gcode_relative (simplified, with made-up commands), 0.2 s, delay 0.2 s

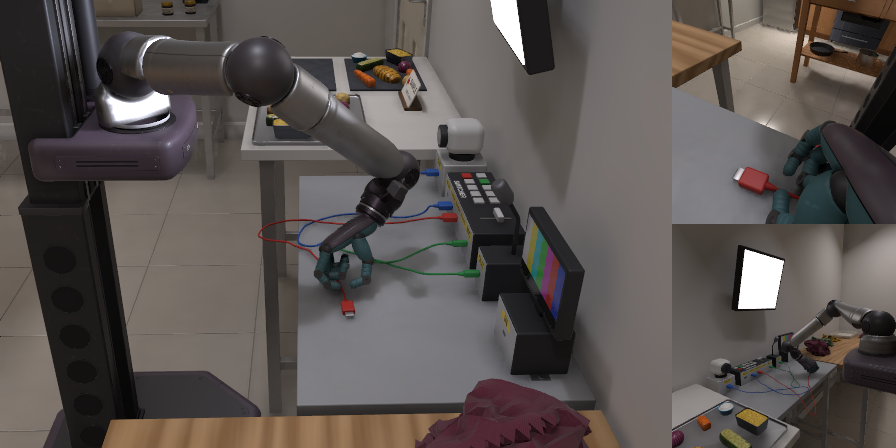R 441 -231 819, 6 -48 -88, -99 -11 0, 6, tips 18 32 106, 18 62 108, 7 43 75, -10 40 66, -21 39 59. Base. Camera 371 -1280 1518, 4 88 -47, 100 -4 1

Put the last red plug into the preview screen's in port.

G91 G1 X0.2 Y-1.7 Z-6.5 A-0.1 B0.1 C-0.3 S6.3
